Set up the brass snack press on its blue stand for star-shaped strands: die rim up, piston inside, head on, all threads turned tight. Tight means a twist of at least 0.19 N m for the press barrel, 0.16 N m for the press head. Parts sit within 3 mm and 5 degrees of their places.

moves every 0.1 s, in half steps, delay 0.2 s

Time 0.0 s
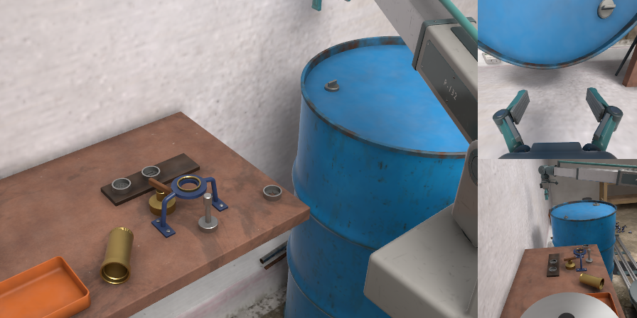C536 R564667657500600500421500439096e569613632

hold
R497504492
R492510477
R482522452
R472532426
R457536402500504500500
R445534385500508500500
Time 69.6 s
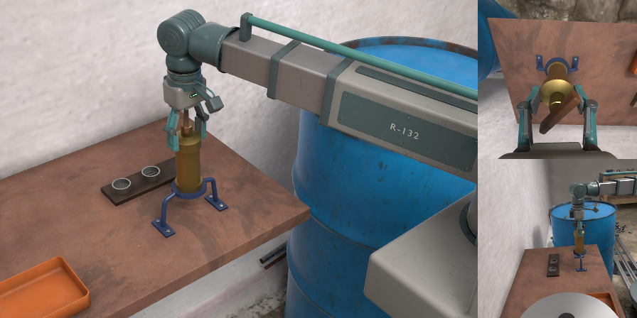C536 R477683522500600500414500448057e498628509

R500502500500638500500
R500502500500640500500
R500502500500640500500
R500502500500640500500
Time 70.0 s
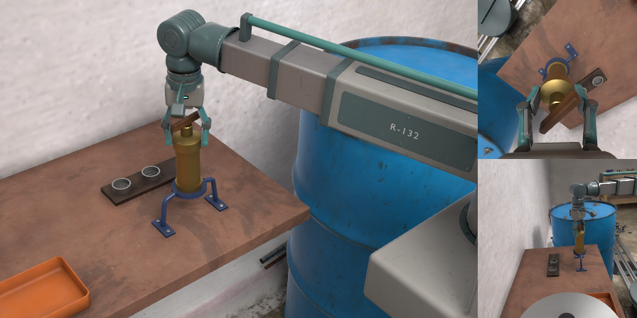C536 R477683522500600500405500531057e498628509

R500502500500640500500
R500502500500640500500
R500502500500640500500
R500502500500636500500
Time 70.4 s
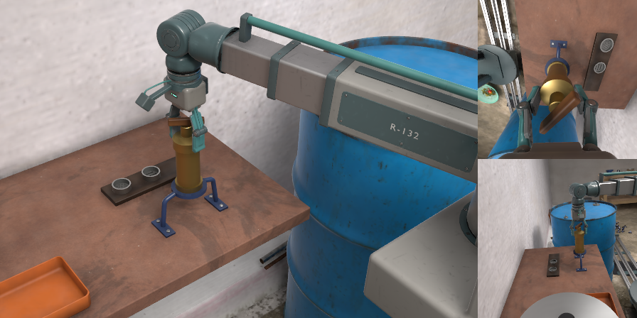C536 R477683522500600500445500584057e498628509

R500502500500622500500
R500502500500602500500
R500502500500576500500
R500500500500552500524
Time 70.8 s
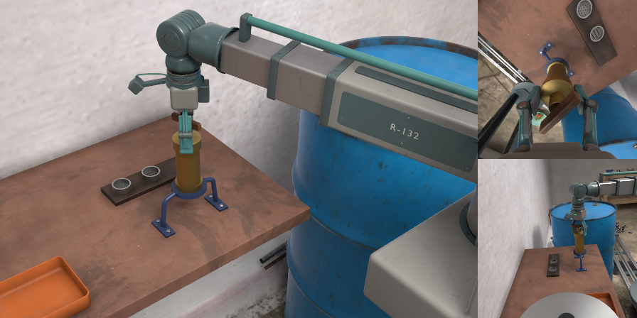C536 R477683522500600500517500599057e498628509

R500500500500530500500
hold
hold
hold
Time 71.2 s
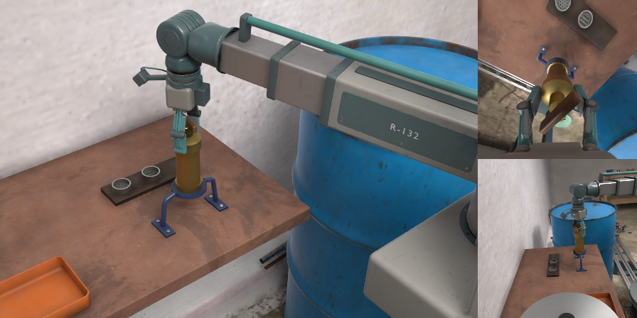C536 R477683522500600500534500594069e498628509

hold
hold
hold
R500500500500476500500
R500500500500450500500
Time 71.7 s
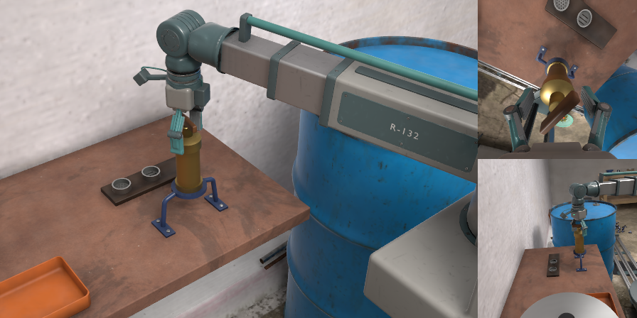C536 R477683522500600500534500594081e498628509

R500500500500414500500
R500500500500388500500
R500500500500370500500
R500500500500364500500
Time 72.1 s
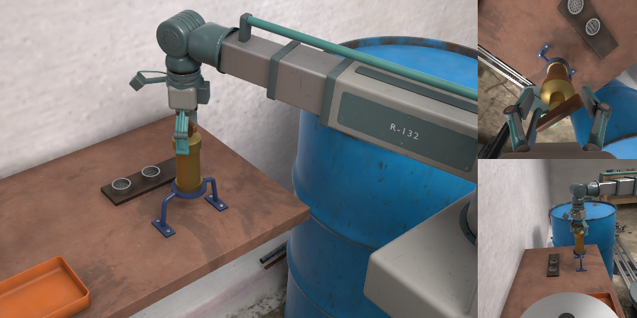C536 R477683522500600500497500600081e498628509

R500500500500360500500
R500500500500360500500
R500500500500358500500
R500500500500358500500
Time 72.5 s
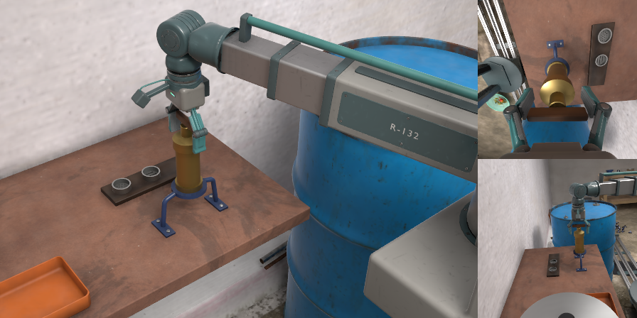C536 R477683522500600500429500570081e498628509

R500500500500358500500
R500502500500360500500
R500502500500360500500
R500500500500360500500
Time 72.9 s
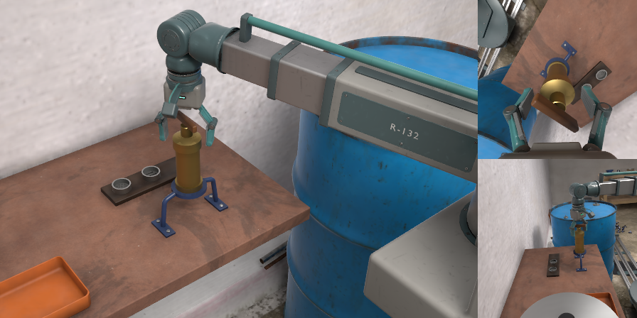C536 R477683522500600500400500500081e498628509

R500500500500358498500
R500500500500358498500
R500500500500358500500
R500500500500360500500
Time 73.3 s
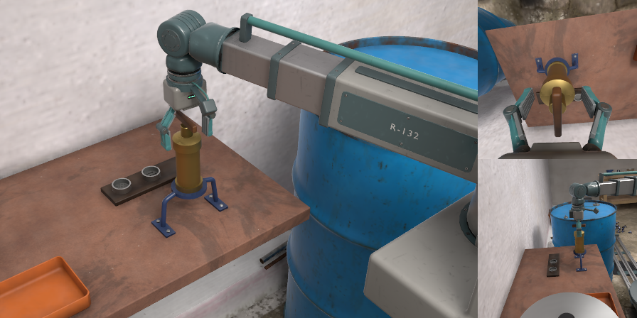C536 R477683522500600500429500430081e498628509

R500500500500360500500
R500500500500360500500
R500500500500358500500
R500500500500358500500
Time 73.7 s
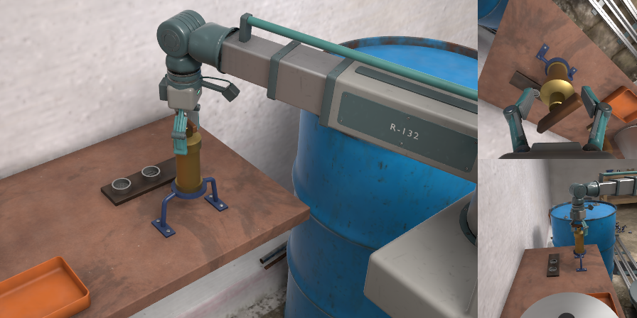C536 R477683522500600500499500400081e498628509

R500500500500358500500
R500500500500358500500
R500500500500360500500
R500500500500360500500
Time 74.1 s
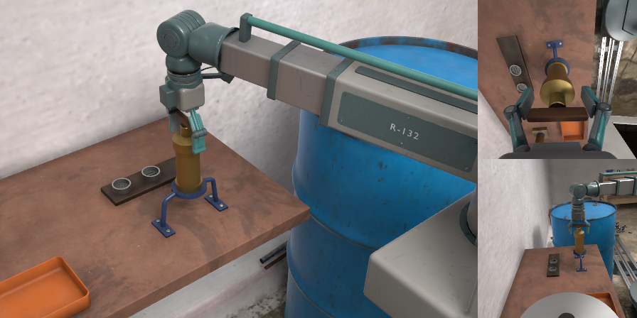C536 R477683522500600500570500428081e498628509

R500500500500360500500
R500500500500358500500
R500500500500358500500
R500500500500362500500
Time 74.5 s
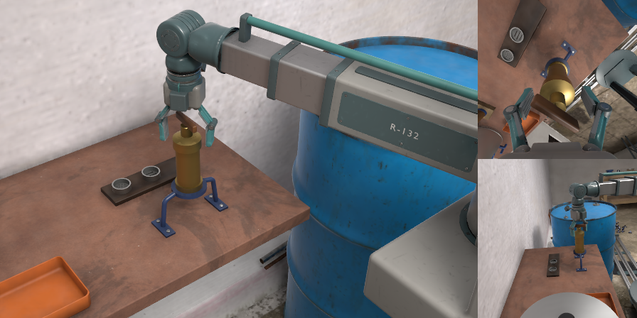C536 R477683522500600500600500497081e498628509

R500500500500380500500
R500500500500404500500
R500500500500438500500
hold
